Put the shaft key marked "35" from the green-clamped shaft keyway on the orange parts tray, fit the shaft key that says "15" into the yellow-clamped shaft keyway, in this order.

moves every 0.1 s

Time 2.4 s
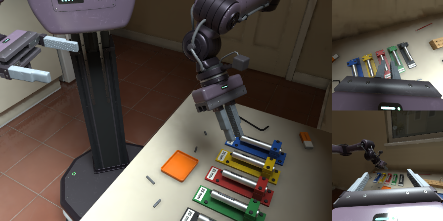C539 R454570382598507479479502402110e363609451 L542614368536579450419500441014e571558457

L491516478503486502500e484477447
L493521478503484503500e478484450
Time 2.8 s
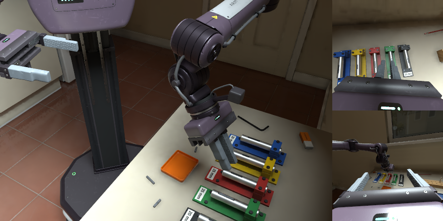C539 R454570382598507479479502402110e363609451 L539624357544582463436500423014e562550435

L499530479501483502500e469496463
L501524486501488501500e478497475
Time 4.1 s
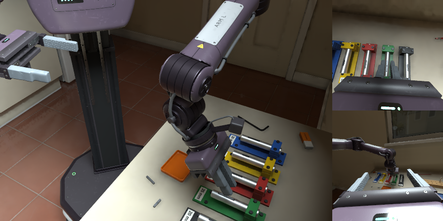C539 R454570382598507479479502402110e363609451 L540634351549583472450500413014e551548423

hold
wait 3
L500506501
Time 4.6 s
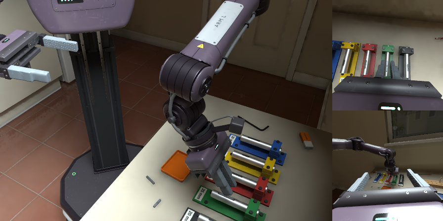C539 R454570382598507479479502402110e363609451 L540634351549583472450500413014e551548423

L500512502
L500512502
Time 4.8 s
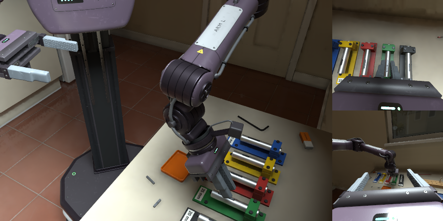C539 R454570382598507479479502402110e363609451 L540637352549583472450500413014e551550422

L500509501
L500506501
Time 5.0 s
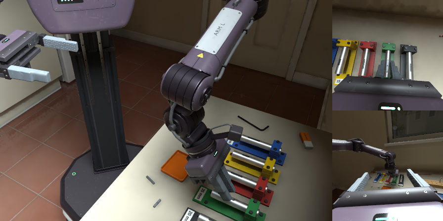C539 R454570382598507479479502402110e363609451 L540639352549583472450500413014e550551422

L500504501
hold
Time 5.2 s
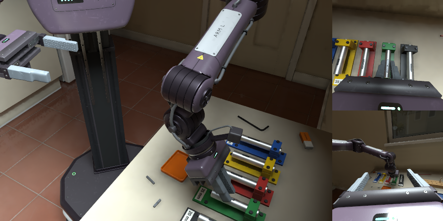C539 R454570382598507479479502402110e363609451 L540640352549583472450500413014e550551422

hold
L500499501500500501486
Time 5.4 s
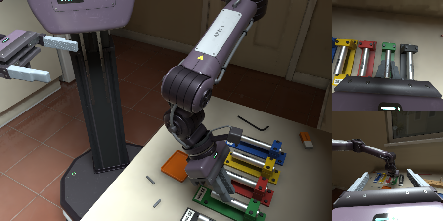C539 R454570382598507479479502402110e363609451 L540640352548583472450500414014e550551422

hold
L500499501499500500500
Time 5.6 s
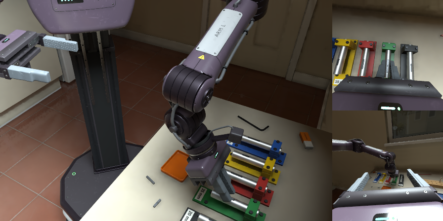C539 R454570382598507479479502402110e363609451 L540640351548583472450500414007e550551423

hold
hold
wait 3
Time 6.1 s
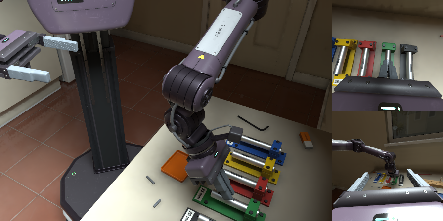C539 R454570382598507479479502402110e363609451 L540640351548583472450499414003e551551423

hold
L500499501
hold
L500498502
L500497502
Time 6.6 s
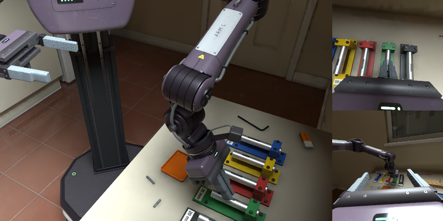C539 R454570382598507479479502402110e363609451 L540640351548583471450499414003e551551423

L500496501
L500495501
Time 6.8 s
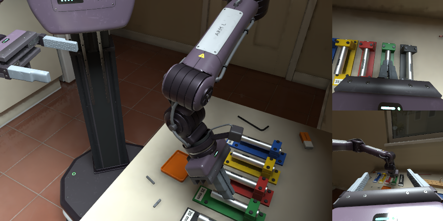C539 R454570382598507479479502402110e363609451 L540639352548583471450499413003e551551423

L499495502
L498492502499501501500
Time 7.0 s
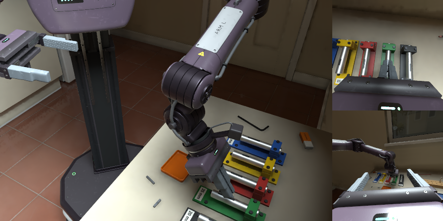C539 R454570382598507479479502402110e363609451 L540638352548583471450499414003e551550423

L497488503497503502500
L494488508494505504500
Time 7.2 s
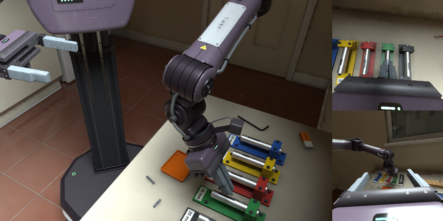C539 R454570382598507479479502402110e363609451 L539635352545583467447496415003e553549425

L492490512491508507500
L489493515489509508500
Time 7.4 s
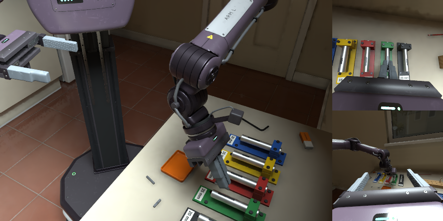C539 R454570382598507480479502402110e363609451 L537633355538583459442486419003e559548431

L486496518488510508500
L484498519487511507500
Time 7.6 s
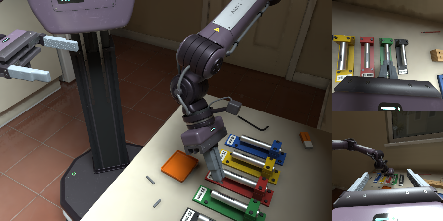C539 R454570382598507480479502402110e363609451 L534633359530580448438476426003e565548439

L483499520487511507500
L479499524488511505500
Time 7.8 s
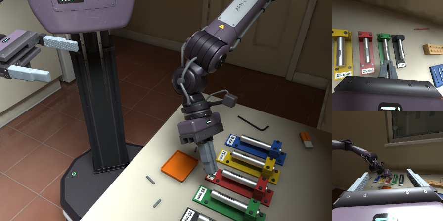C539 R454570382598507480479502402110e363609451 L530633364522576439433466434003e570548449

L475499528491511502500e511498531
L474501530500508496500e502500505
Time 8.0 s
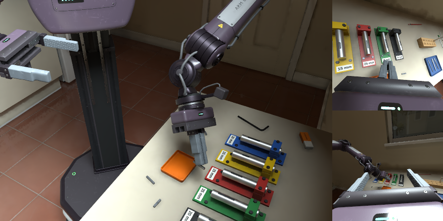C539 R454570382598507480479502402110e363609451 L525633371517573434429463440003e573547456

L476503528508505491500e492504479
L479508523512503489500
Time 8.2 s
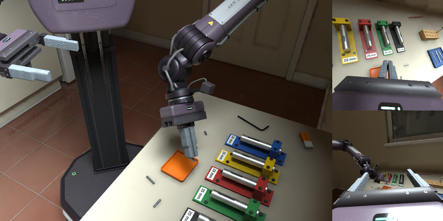C539 R454570382598507479479502402110e363609451 L519634376520576439424473441003e572548453

L484512518514502488500
L490515512513501489500
